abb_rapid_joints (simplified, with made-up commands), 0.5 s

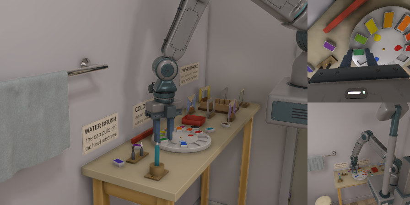R joints -33 52 2 105 -5 24 70, 468 284 30, 0 0 -100, -52 -86 0, 37. Torso joints 491. Base. Camera 32 1188 402, 45 -86 -25, -88 -47 1
MoveAbsJ [-33.1,51.9,2.3,104.5,-4.8,23.5,70.0], v10, fine, tool0;
g_MoveTo 36.9;
Set_torso [491.1];
Set_base [0.0,0.0,0.0];

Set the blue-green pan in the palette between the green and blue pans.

MoveAbsJ [-30.8,46.3,2.6,111.0,-5.1,22.7,67.9], v100, fine, tool0;
